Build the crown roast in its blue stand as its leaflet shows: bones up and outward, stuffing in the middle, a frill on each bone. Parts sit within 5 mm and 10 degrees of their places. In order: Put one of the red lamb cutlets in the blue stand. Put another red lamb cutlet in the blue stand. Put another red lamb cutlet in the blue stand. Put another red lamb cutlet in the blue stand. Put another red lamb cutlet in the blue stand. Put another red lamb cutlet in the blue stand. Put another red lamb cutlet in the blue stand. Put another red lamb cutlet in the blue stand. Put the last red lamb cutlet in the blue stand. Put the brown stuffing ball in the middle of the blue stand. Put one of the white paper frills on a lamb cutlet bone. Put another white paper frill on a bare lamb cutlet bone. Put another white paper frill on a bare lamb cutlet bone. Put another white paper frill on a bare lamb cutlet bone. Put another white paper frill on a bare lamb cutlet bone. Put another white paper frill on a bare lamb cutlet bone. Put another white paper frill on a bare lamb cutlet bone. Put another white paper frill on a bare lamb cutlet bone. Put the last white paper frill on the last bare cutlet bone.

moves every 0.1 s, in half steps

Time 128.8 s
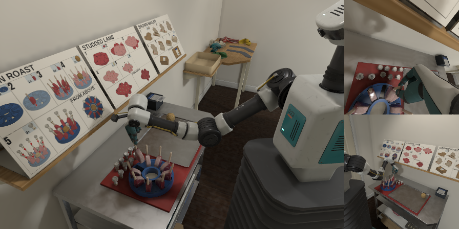C533 R464671456520596478445529578000t516536625i516557625m507544567r490542560l479540554e544642438

hold
hold
hold
hold
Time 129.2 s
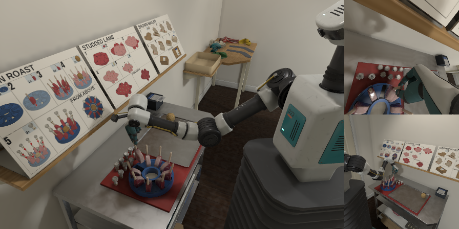C533 R464671456520596478445529578000t516536625i516557625m507544567r490542560l479540554e544642438

R506496499
hold
hold
hold
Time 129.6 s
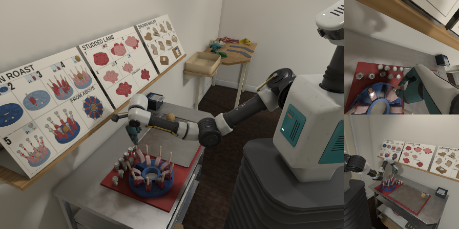C533 R464672456520596478445529578000t516536625i516557625m507544567r490542560l479540554e545642438

R495512497495488497500
R490532493489476495500t499505498
R487544494487472494500
R492546495490478493500
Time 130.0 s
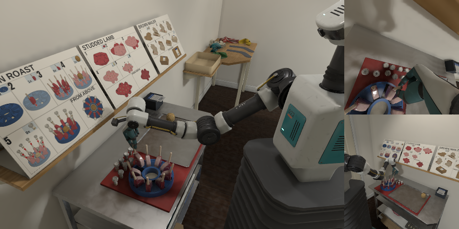C533 R462679456527593475435537567000t515536624i516557625m507544567r490542560l479540554e544641440

R496528495495486497500
R501508496
R502496497499500502500
hold
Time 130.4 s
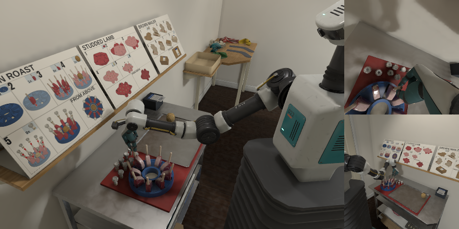C533 R461682455529592474433538564000t515536624i516557625m507544567r490542560l479540554e543640441

hold
hold
R500496500498502499500
R500498500498504496500
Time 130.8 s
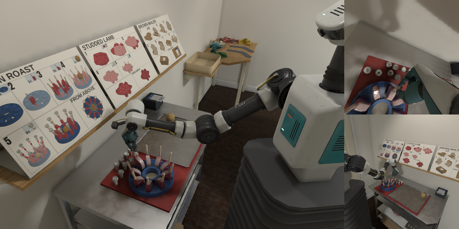C533 R461682455529592473434539564000t515536624i516557625m507544567r490542560l479540554e543640441

R500510500
R503524499
R506526502
R509520504
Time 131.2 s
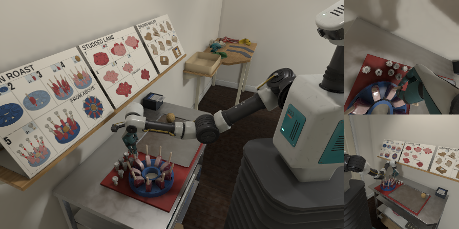C533 R462687456530591473435541564000t515536624i516557625m507544567r490542560l479540554e543640441

R508512505
R507508504
R506504502
Rt501506498
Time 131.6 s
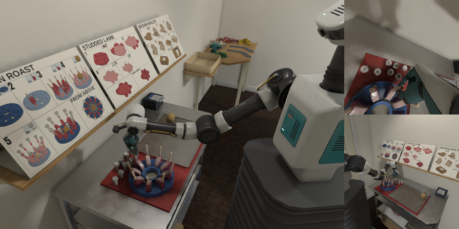C533 R462688457529592473435540564000t514536624i516556625m507544567r490542560l479540554e544641442

hold
hold
R501496498500500500500
hold
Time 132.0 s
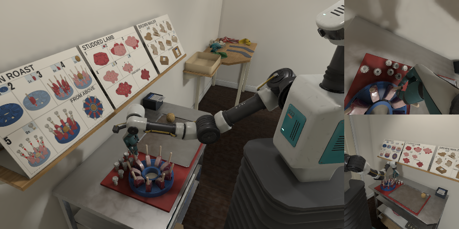C533 R462688457529592473435540564000t515536624i516556625m507544567r490542560l479540554e544641442

hold
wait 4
R501496498
Rt501504499i500498499
R504498498t500501500i500499500
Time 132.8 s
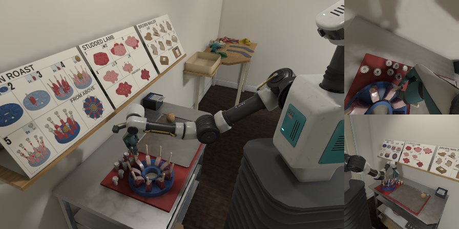C533 R462688457530592473435540564000t515536624i516556625m507544567r490542560l479540554e544641442

R506502499t500499500i500501500
Rt500497500i500503500
Rt500495500i499506500
Rt500482500i499519500m500499503r500499503l500500502
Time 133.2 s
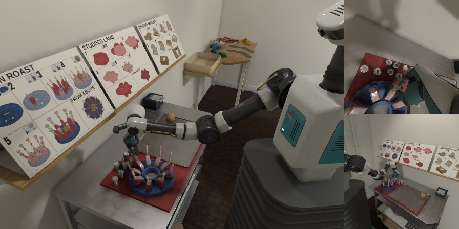C533 R462689457530592473435540564006t515531624i516560625m507544567r490542560l479540554e544641442

Rt500473500i499529501m500499505r500499505l500500503
Rm500500505l500500503
Ri500513500m500500504
Rr500500502l500500502
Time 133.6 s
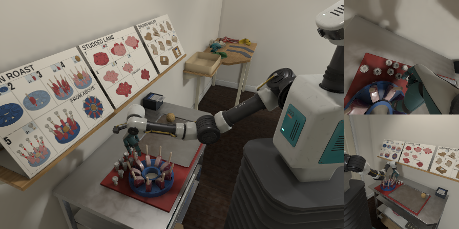C533 R462689457530592473435540564044t514507624i515587626m507543573r490541565l479540557e544641442

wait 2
Rl500499501
hold
R501488498
R496464502
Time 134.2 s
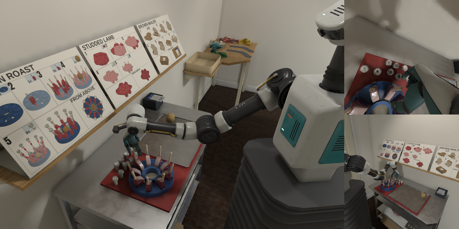C533 R462688457530592473435540564045t515506624i515588626m507543574r490541566l478539559e544641442

R495440511l501500500
R501438534502502501500
R514452559503502502500
R530476589507504504500
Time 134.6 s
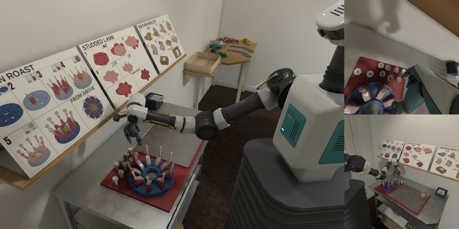C533 R463678466528592474435538566045t515506624i515588626m507543574r490541566l479539559e543639446

R544492612509506508500
R550504621509506508500
R553508620509504508500
R552510618510504507500
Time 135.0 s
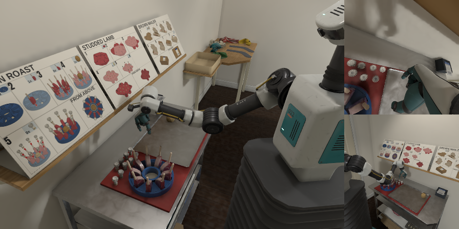C533 R473679491522595479436530570045t515506624i515588626m507543574r490541566l479539559e553645463

R552510618512506508500
R552508618511506509500
R552510618511504509500
R552510618511504509500
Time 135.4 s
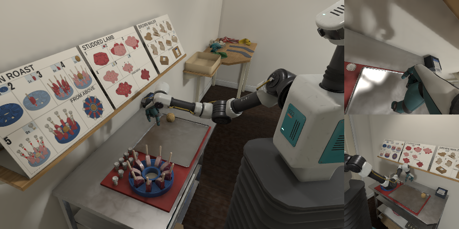C533 R483682516516598486437521575045t515506624i515588626m507543574r490541566l479539559e567645482

R554510619511504509500
R555510617511506509500
R555510617511506509500
R555512617512506510500
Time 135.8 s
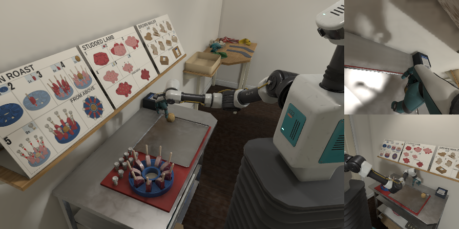C533 R494685541509599493438511578045t515506624i515588626m507543574r490541566l479539559e581638498

R554512614512504510500
R552520610510504511500
R548528598510504511500
R534540565506502509500
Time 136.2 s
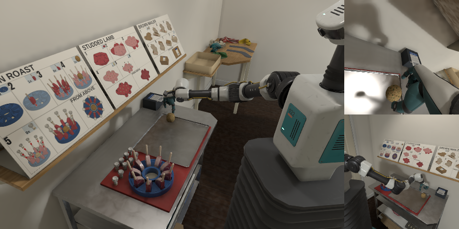C533 R503690561502600499440502580045t515506624i515588626m507543574r490541566l479539559e589630506

R519546529504502505500
R507532504
hold
hold
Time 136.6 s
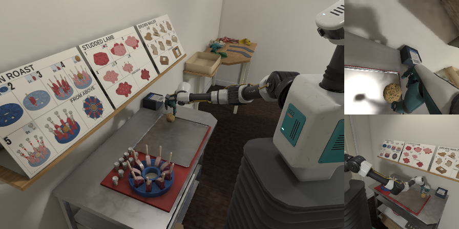C533 R505696565500600500441500580045t515506624i515588626m507543574r490541566l479539559e589633504

hold
R502500497t500501500
R502518497t500505500i500496500
R503536495
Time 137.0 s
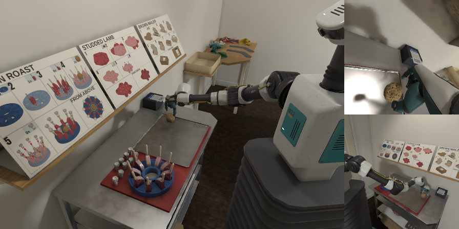C533 R505699565500600500441500580041t515508624i515586626m507543574r490541566l479539559e588634503

R502536494t500505500i500496500
R502524494t500504500i500496500
R501510496t500504500i500496500
R504502498500500500500t500499500i500496500
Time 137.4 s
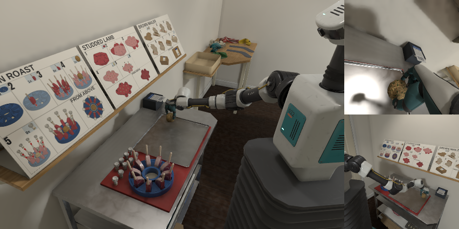C533 R505704565500600500441500580035t514512624i515581626m507543574r490541566l479539559e585637499

Ri500495500
Rt501502500i500498500
Rt501510499i501492499m500500499r500500498l500500499
Rt501517499i501486498m500500497r500500497l500500497
Rt501518498i502484497
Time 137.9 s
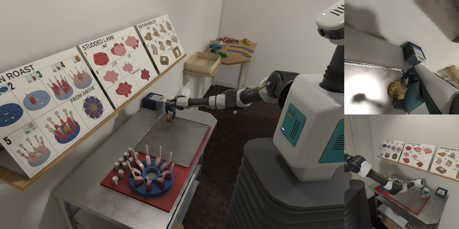C533 R505704565500600500441500580033t515513624i515578625m507543573r490541564l479539558e585637499

Rt501519498i502482497m500500497r500500497l501501497
Ri502481497m500500497r500500497
Ri501482497m500500497l501501498
Rt501518497m500500497r500500497l500500498
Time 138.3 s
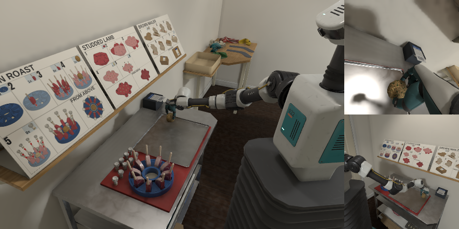C533 R505704565500600500441500580031t515514625i515577625m507543569r490541561l479540555e585637499

R501482498
R501460498t501517497i502484497m500500497r500501497l500500498
R499436490500496500500i502485497m500500497l500501498
R497422472498492499500t500516498
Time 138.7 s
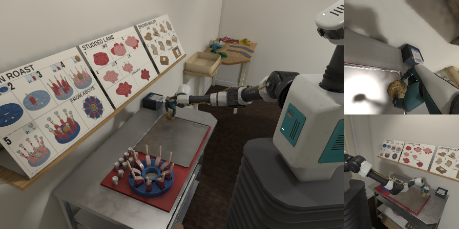C533 R505698565500600500440500580030t515515624i515577625m507543565r490541558l479541552e589634503

R492424442494482494500t500515498m500501498r499501498l500501499
R484438408492472490500
R477454385490464489500
R474464375489460488500
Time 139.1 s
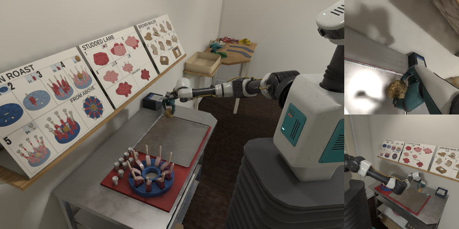C533 R502686548506600497427507568031t515515624i515577625m507544563r490542556l478542551e595625510

R473470373489458488500
R473472370490458489500
R473474370491458492500
R473476373492458495500
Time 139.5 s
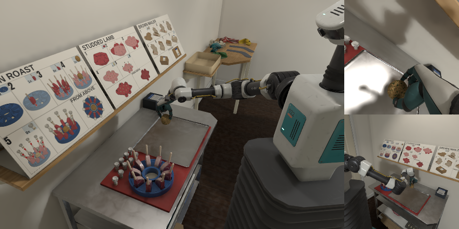C533 R497681523515599494411516543031t515515624i515577625m507544563r490542556l478542551e593628508

R472478374493456496500
R470478373494456498500
R472478372494456501500
R472480372495454504500
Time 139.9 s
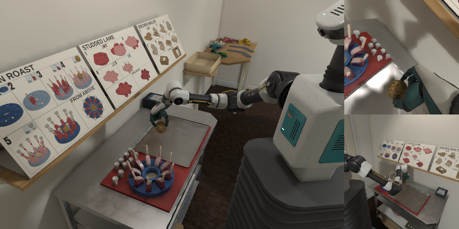C533 R491677497518598495403519513031t515515624i515577625m507544563r490542556l478542551e585641497

R474482375496454507500
R474484371495452511500
R480488373497452512500
R484496370497450512500
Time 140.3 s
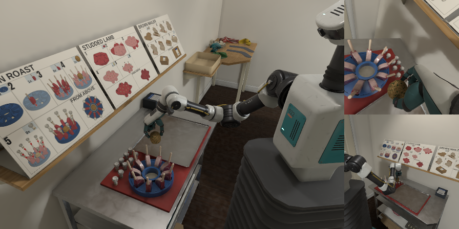C533 R485675471513599498403512479031t515515624i515577625m507544563r490542556l478542551e577652480

R492506373498450513500t501515498i501486498m500501499r500501499
R496518374497450515500
R502534391498456513500
R504552421500468512500
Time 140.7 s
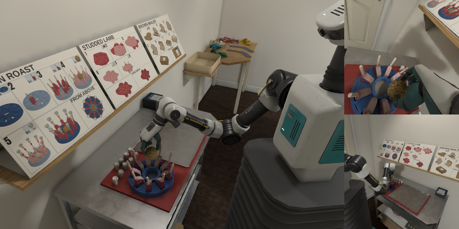C533 R483679446503600500415503447031t515515624i515577625m507545562r490543556l478542551e574660460

R505564453500482507500
R503568481499492504500
R503550495
R503526499
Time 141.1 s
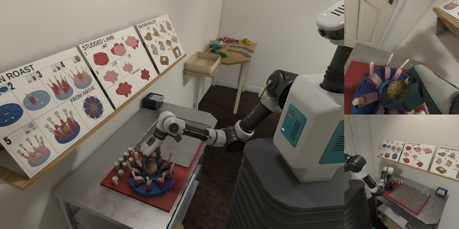C533 R483692440500600500420500440032t515515624i515577625m507545562r490543556l478542551e578663453

R501502498
hold
hold
R501512498
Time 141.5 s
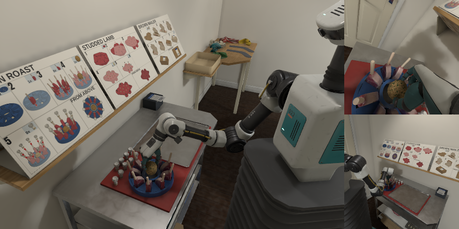C533 R483693440500600500420500440032t515515624i515577625m507545562r490543556l478542551e578663453

R501530498
R501540498
R501536498
R502526497
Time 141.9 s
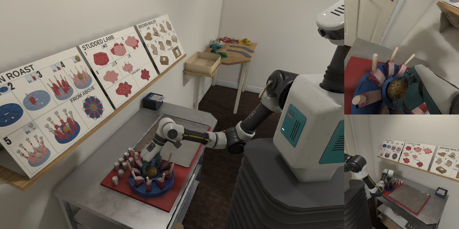C533 R483701440500600500420500440032t515515624i515577625m507545562r490543556l478542551e579664452

R502516497
R501508498
hold
hold
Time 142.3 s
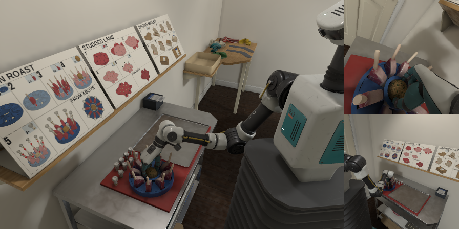C533 R483703440500600500420499440031t515515624i515577625m507545562r490543556l478542551e580664452

Rt501511499i501489499
Rt500504500i500496500
Rt500499500i500501500
Rt500497500i500503500
Rt500495500i500505500
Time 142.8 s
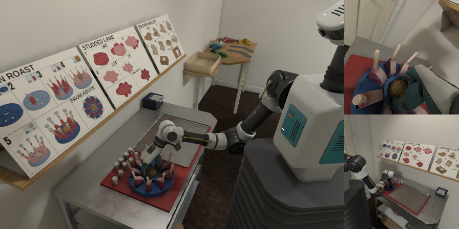C533 R483703440499600500420499440033t515514625i515579625m507545562r490543556l478542551e580664452

Rt500493500i500506500m500499505r500498504l500499502
Ri500506500m500499506r500499503l501498505
Rt500492500i500505500m500500506r500498507l500499504
Rt500492500i500501500m500500506r500499504
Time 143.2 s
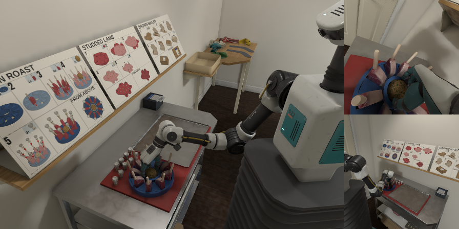C533 R483703440500600500420500440037t515513624i515586626m507544568r490541560l479540555e579664452

Rt500491500i500499500m500499505l500500502
Rm500499504r500500502
Rt500490499r500500502l500500502
R504494501t500490499i500499500m500500501r500500502
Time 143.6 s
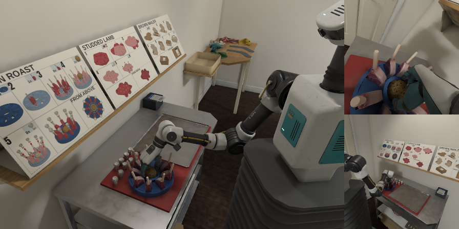C533 R482703440500600500420500440037t515512624i515585626m507543573r490540564l478540557e579664452

R504468501t500489499r500500502l500500502
R503436499t500499500r500500502
R498414499t500505501
R493412503500506500500t500506501l501499501
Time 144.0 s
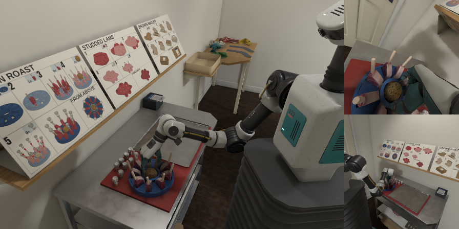C533 R483693441500600500420500441044t515505624i515584626m507544574r490540566l478540559e578663453

R466432523501526498500
R436460547501546498500t500502500
R412484565498564499500
R407498573500572500500
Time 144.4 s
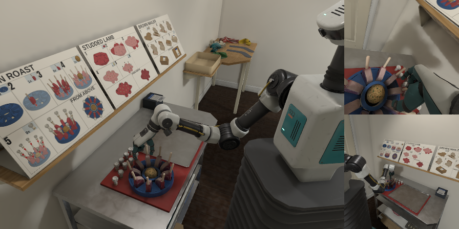C533 R472684449501600499406500466040t515509624i515584626m507544574r490540566l479539560e569659454

R410504580502576501500
R417508580503576502500
R426516576503572502500
R435524570503566502500
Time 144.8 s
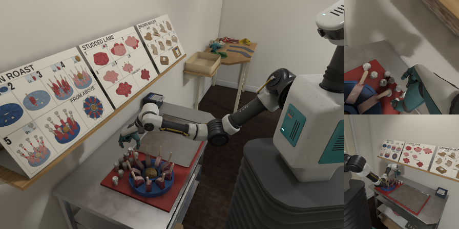C533 R454686466501600499402501517040t515509624i515584626m507544574r490540566l479539560e556651451

R456538550503548502500
R478548526503526502500
R496538507502510501500
hold
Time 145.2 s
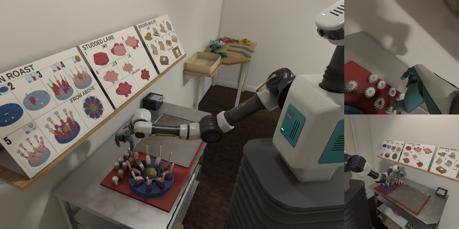C533 R448695473501600500408501540040t515509624i515584626m507544574r490540566l479539560e549645448

R502500497
hold
hold
R502504501t500504500i500495500
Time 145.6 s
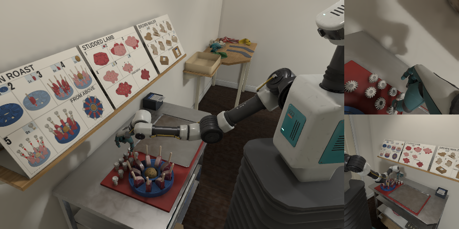C533 R448696473500600500408500540040t515509624i515584626m507544574r490540566l479539560e549645448

R503512502502500501500
R503516502t500504500i500495500
R503516499t500504500i500495500
R502514497i500495500
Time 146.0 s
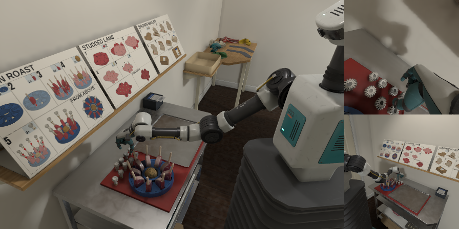C533 R448699474500600501408500540032t515514624i515578626m507544574r490540566l479539560e549645448

R504516498t500504500i500495500
R503520499t500504500i500494500
R503524499t500504500i500494500
R501520498t500504500i500494500
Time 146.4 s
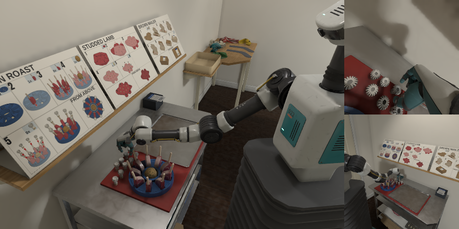C533 R448704474500600501408500540024t515518624i515571626m507544574r490540566l479539560e548645447

R501514498t500504500i500494500
R501506498t500505500i500494500
R504500498t500505500i500494500
Rt500505500i500494500
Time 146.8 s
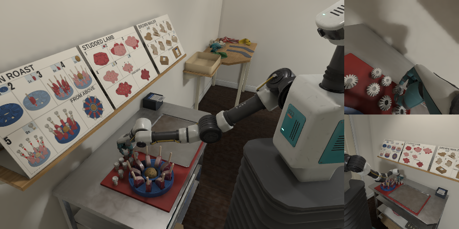C533 R448707474500600501408500540016t515523625i515564626m507544574r490540566l479539560e548644447

Rt500501499i500497499
Rt500505499i501494498m500500499r500500499l500500499
R503492499t501510498i502490497m500500497r500500497l501500497
R501472498t501511498
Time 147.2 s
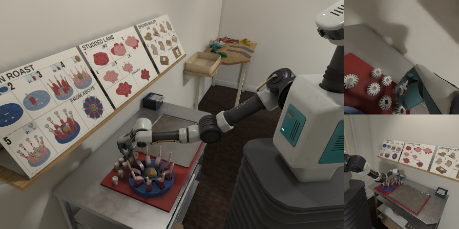C533 R448706474500600501408500540014t515524624i516562625m507544573r490540565l479539559e548645447

R504446498t501511498m500500497r500500497l501500497
R512418493m500500497r500500497l501500497
R524404489502498501500m500500497r500500497
R545410482501494503500m500500497r500500497l500500498
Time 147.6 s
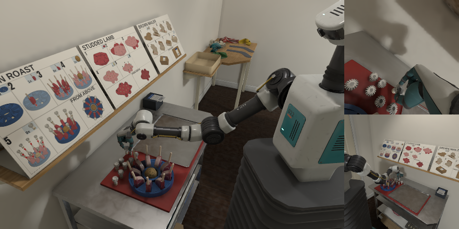C533 R449692473499600501408499539013t515524624i516562625m507544569r490540561l480539555e552648449

R564422475499492504500i501491497m500500497r500500497l500500498
R579432470498490506500
R588432467495488508500m500500497r500501498l500501498
R598438466492486512500
